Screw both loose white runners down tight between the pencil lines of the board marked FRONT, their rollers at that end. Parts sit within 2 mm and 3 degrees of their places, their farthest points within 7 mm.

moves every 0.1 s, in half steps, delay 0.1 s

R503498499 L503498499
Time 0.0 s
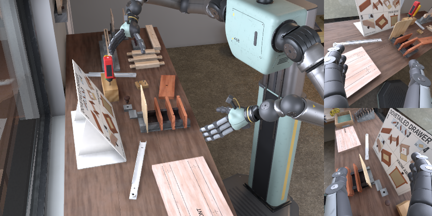C534 R453721703488553416401499514126t500425645i523574647m500574647r477574647e527702796 L541740585423548542542489590126t500576645i523426647m500426647r477426647e664735567

B499496503
B495487513
B490474525
B486462536
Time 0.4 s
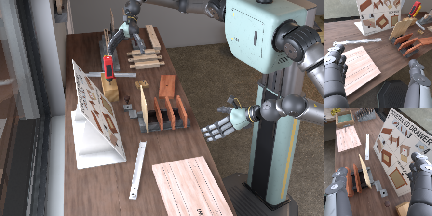C534 R452721701490554416401499511126t500425645i523574647m500574647r477574647e524702797 L543741586422547540539488591126t500576645i523426647m500426647r477426647e665735569

L501496513 B483452545
B481445552
B480442555
B480441555
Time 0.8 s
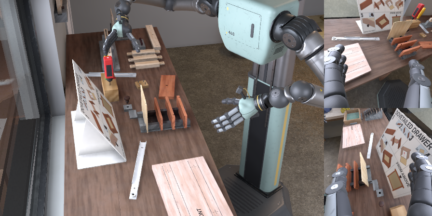C534 R446721703502553415400499497126t500425645i523574647m500574647r477574647e506702805 L552740601417548528526489596126t500576645i523426647m500426647r477426647e674735598

B482446552
B484452547
B487461538
B490473526
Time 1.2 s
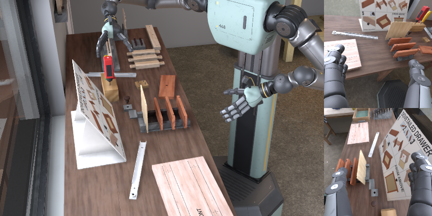C534 R438721702515553417402499482126t500425645i523574647m500574647r477574647e481702812 L558740617414548515512489599126t500576645i523426647m500426647r477426647e681735633

B494485515
R506496496
hold
hold
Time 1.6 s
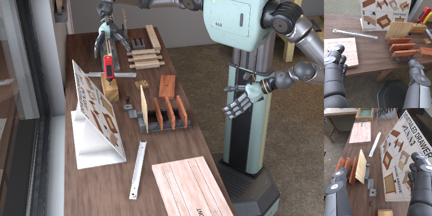C534 R437721701518553417402499479126t500425645i523574647m500574647r477574647e473702813 L560740621413548512508489599126t500576645i523426647m500426647r477426647e682735646

hold
hold
hold
hold
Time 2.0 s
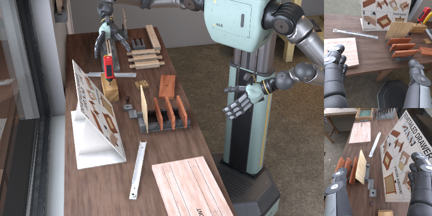C534 R437721700518553417402499479126t500425645i523574647m500574647r477574647e474702813 L560740621413548512508489599126t500576645i523426647m500426647r477426647e682735645

hold
hold
R493500515504492506500t500503500i500497500m500497500r500497500
R484504532509482510500t500507500i500493500m500493500r500493500
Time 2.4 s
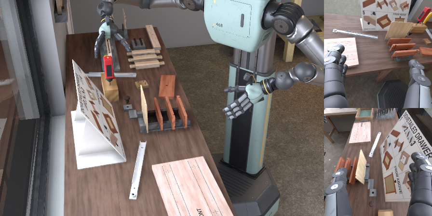C534 R437721701518554417402499478126t500425645i523574647m500574647r477574647e473702813 L560740621413548512508489599126t500576645i523426647m500426647r477426647e682735645

R473510547515470515500t500509500i500491500m500491500r500491500
R466512557519462522500t500510500i500490500m500490500r500490500
R461512564522458525500t500509499i500490499m500490499r500490499
R461512564522458525500t500508499i500489499m500489499r500489499
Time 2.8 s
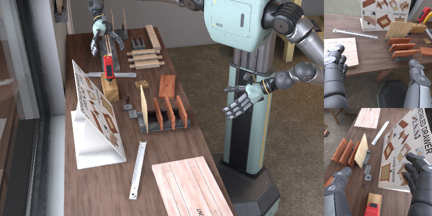C534 R430724712528565430411490455109t500435646i523562647m500562647r477562647e468689811 L560740621413548512508489599126t500576645i523426647m500426647r477426647e682735645

R467512555519462522500t500506500i500489500m500489500r500489500
R473510551518466519500t500506500i500490500m500490500r500490500e479414460
R474510550518468519500t500507500i500489500m500489500r500489500e487406461
R468508558518464523500t500508500i500489500m500489500r500489500e493396453
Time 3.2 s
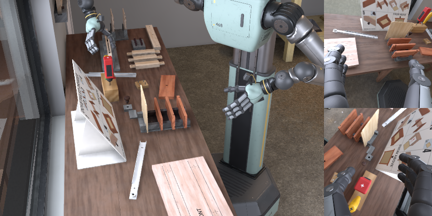C534 R423727724534579448428486432089t500443645i523549647m500549647r477549647e461671802 L560740621413548512508489599126t500576645i523426647m500426647r477426647e682735646

R464514565522460525500t500509500i500488500m500488500r500488500e495394438
R464514565522458525500t500510500i500488500m500488500r500488500e497406433
R464516567524456526500t500510500i500489500m500489500r500489500e500418432
R463516569524456526500t500510500i500495500m500495500r500495500e504436443
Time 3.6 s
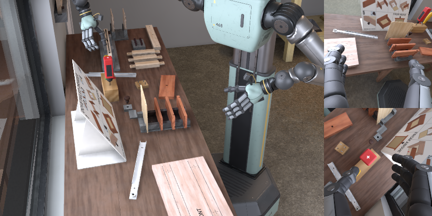C534 R414730739531591471455487412065t500452645i523535647m500535647r477535647e460649791 L560740621413548512508489599126t500576645i523426647m500426647r477426647e682735645

R463516569522458525500t500510500i500496500m500496500r500496500e504458458
R462516571522458525500t500510500
R464516571521456527500t500503500i500499500m500499500r500499500
R465516568521456527500t500508498i500494499m500494499r500494499
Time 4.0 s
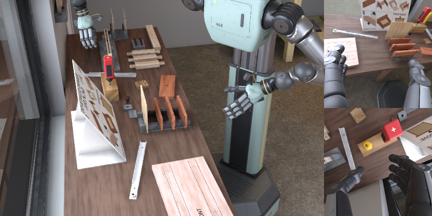C534 R405734755519598495487498401050t500463645i523530647m500530647r477530647e461639781 L560740621413548512508489599126t500576645i523426647m500426647r477426647e682735646

R464516567523456528500t500502499i500499500m500499500r500499500
R463516569524458526500t500505500
R464518571522458525500t500510498i500497499m500497499r500497499
R467522573519458526500t500502500i500502500m500502500r500502500
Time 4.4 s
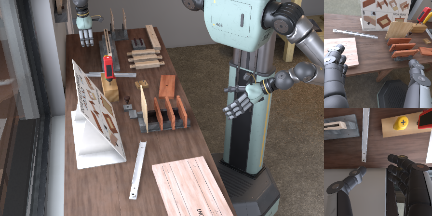C534 R396738770499599515519515403043t500467645i523528646m500528646r477528646e463636782 L560740621413548512508489599126t500576645i523426647m500426647r477426647e682735646

R473532576517462525500
R489550574509476519500
R507570567498494510500e506530546
R529580548487516499500
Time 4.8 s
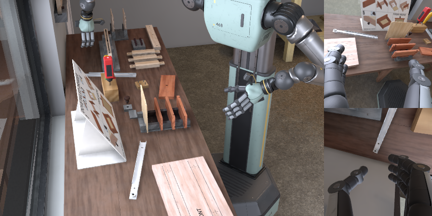C534 R391747786480596521536528411043t500469644i523529646m500529646r477529646e466637791 L560740621413548512508489599126t500576645i523426647m500426647r477426647e682735646

R543584532479532488500
R552584521474540484500
R553580515472540483500
R549578513474538484500
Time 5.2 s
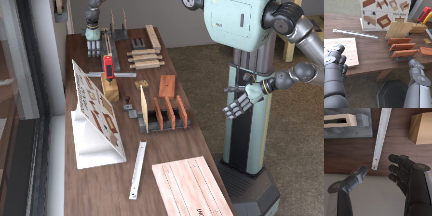C534 R401766792492599509516510402043t500469644i523530646m500530646r477530646e466648801 L560740621413548512508489599126t500576645i523426647m500426647r477426647e682735645

R542572510480532487500
R525558507488518492500
R510542502
R504520500
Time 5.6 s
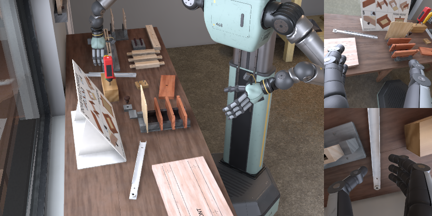C534 R407781794500600497498497400043t500469644i523530646m500530646r477530646e466659806 L560740621413548512508489599126t500576645i523426647m500426647r477426647e682735645

hold
hold
hold
hold
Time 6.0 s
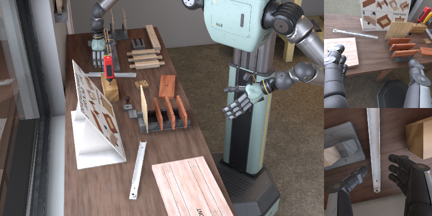C534 R408782793500600497498497400043t500469644i523530646m500530646r477530646e466661806 L560740621413548512508489599126t500576645i523426647m500426647r477426647e682735645

hold
R502496501
hold
R504494502
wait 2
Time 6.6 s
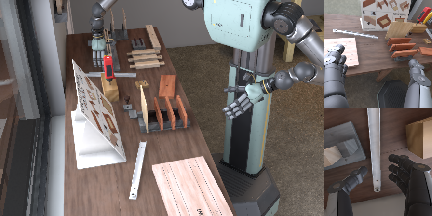C534 R408782794500600497498497400043t500469644i523530646m500530646r477530646e466661806 L560740621413548512508489599126t500576645i523426647m500426647r477426647e682735645

R503502499500502500500
R504514500t500503500i500497500m500497500r500497500
R508526501500504500500t500504500i500495500m500495500r500495500
R510534502499506502500t500500501i500500501m500500501r500500501
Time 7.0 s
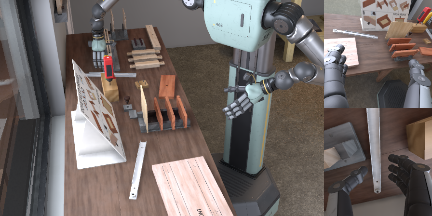C534 R408784794500600497497497400041t500470644i523528646m500528646r477528646e466662806 L560740621413548512508489599126t500576645i523426647m500426647r477426647e682735645

R510538502499506502500t500508498i500496499m500496499r500496499
R508534501498504499500t500501500i500499500m500499500r500499500
R508530501500504500500t500505499i500497499m500497499r500497499
R506516501t500513497i500492499m500492499r500492499
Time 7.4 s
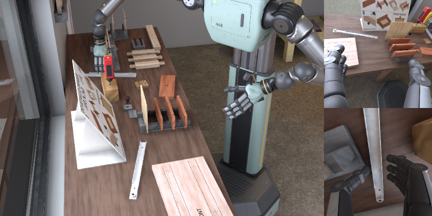C534 R409792794500600496493496400034t500474644i523525646m500525646r477525646e465668807 L560740621413548512508489599126t500576645i523426647m500426647r477426647e682735645

Rt500502500i500499500m500499500r500499500
R502496501t500496502i500502501m500502501r500502501
Rt500493502
R502498501
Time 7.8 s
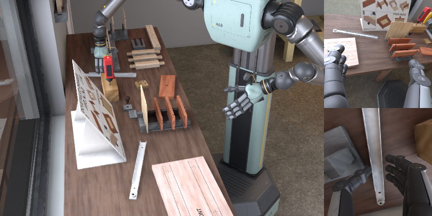C534 R410794794499600497492497400030t500476644i523524646m500524646r477524646e465669807 L560740621413548512508489599126t500576645i523426647m500426647r477426647e682735645

R500502500t500495500i500504500m500504500r500504500
R497506501498498499500i500503500m500503500r500503500
R497508501
R500506500500500500500
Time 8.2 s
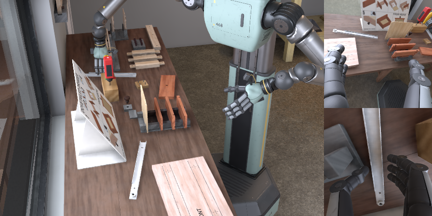C534 R409795794500600496493496400038t500471645i523527647m500527647r477527647e465671807 L560740621413548512508489599126t500576645i523426647m500426647r477426647e682735645

hold
hold
Rt500498501
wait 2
R504492502t500497501
R506488501
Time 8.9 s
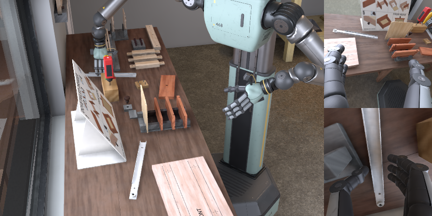C534 R409796794500600497493497400039t500472645i523528647m500528647r477528647e464672807 L560740621413548512508489599126t500576645i523426647m500426647r477426647e682735645

R504496500
R503510499t500499500
R503518499t500500499
R503526499
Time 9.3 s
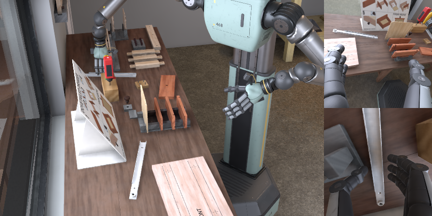C534 R409795794500600497492497400040t500470645i523528647m500528647r477528647e465671807 L560740621413548512508489599126t500576645i523426647m500426647r477426647e681735645

R503532499
R501536498t500500501
R502536496t500499502
Rt500498503
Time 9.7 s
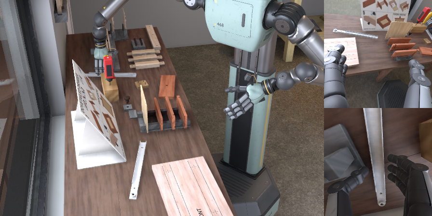C534 R409796795499600499492499400038t500472643i523528647m500528647r477528647e464673807 L561740620413547512508489599126t500576645i523426647m500426647r477426647e681735645

Rt500497504
hold
hold
R502524495t500496504
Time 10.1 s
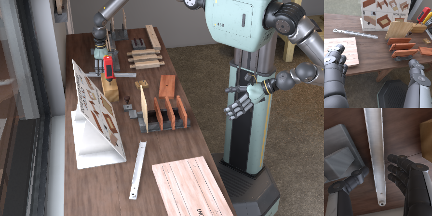C534 R409796795499600501492500400038t500472643i523528647m500528647r477528647e464674807 L561741620413547512508489599126t500576645i523426647m500426647r477426647e681735645

R500514496t500496504
R499506497
R495500498t500497503
R487500501
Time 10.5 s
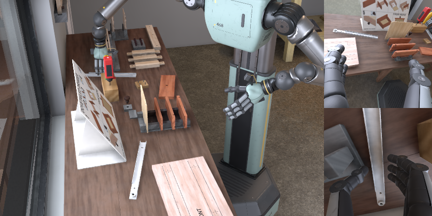C534 R409795794500600499492499400040t500470646i523528647m500528647r477528647e464672807 L560740620413547512508489599126t500576645i523426647m500426647r477426647e681735645

R481502503 L501498503
R486506502t500499500
R492510503
R495518502t500499499
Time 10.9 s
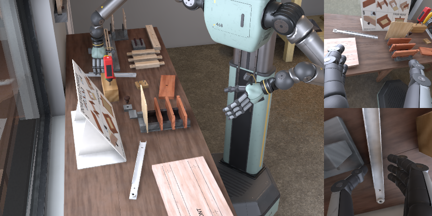C534 R406794794500600497492497400041t500469647i523528647m500528647r477528647e464675807 L560740621413548512508489599126t500576645i523426647m500426647r477426647e682735645

R497524501t500499499
R499528497
R499532497t500499500
R498534499
